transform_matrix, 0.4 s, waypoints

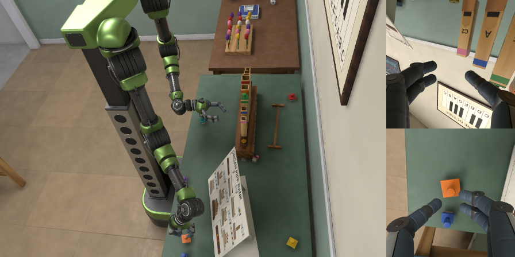R 247 -580 81, 0 0 -100, 96 26 0, 26, tips 0 -22 146, 12 21 147, -12 20 147. L 358 0 240, 86 -51 5, 51 86 0, 43, tips 0 31 145, 12 -29 146, -12 -29 146. Base. Camera 583 -1117 1481, -21 62 -76, 98 16 -14
right matrix: -0.265 0.964 -0.002 0.247 0.964 0.265 -0.003 -0.580 -0.002 -0.003 -1.000 0.081; gripper: 0.026; thumb: 0.000 -0.022 0.146; index: 0.012 0.021 0.147; middle: -0.012 0.020 0.147
left matrix: 0.046 0.514 0.856 0.358 -0.022 0.858 -0.514 0.000 -0.999 0.005 0.051 0.240; gripper: 0.043; thumb: 0.000 0.031 0.145; index: 0.012 -0.029 0.146; middle: -0.012 -0.029 0.146
base: 0.000 0.000 0.000

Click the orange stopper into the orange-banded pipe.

right matrix: -0.307 0.952 -0.006 0.245 0.952 0.307 0.002 -0.579 0.003 -0.005 -1.000 0.042; middle: -0.012 0.021 0.147
left matrix: 0.046 0.514 0.856 0.358 -0.023 0.858 -0.514 0.000 -0.999 0.004 0.051 0.240; gripper: 0.044
